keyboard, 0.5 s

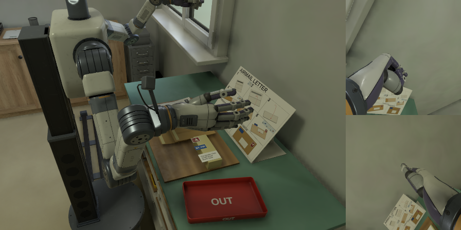R 116 339 551, 52 -2 85, 85 2 -52, 20, tips 57 98 80, 22 128 112, 4 138 114, -17 135 107, -39 117 92. L 131 271 1217, 60 14 -79, -80 9 -59, 0, tips 21 -44 80, 17 -48 125, 6 -43 75, -10 -40 66, -22 -39 59. Base. Camera 854, 1 60 80, 100 -2 0

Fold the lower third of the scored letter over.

R> x20 thumb -32 -40 -3 index -1 -49 1 middle 3 -59 -43 ring 6 -70 -45 little 15 -68 -36
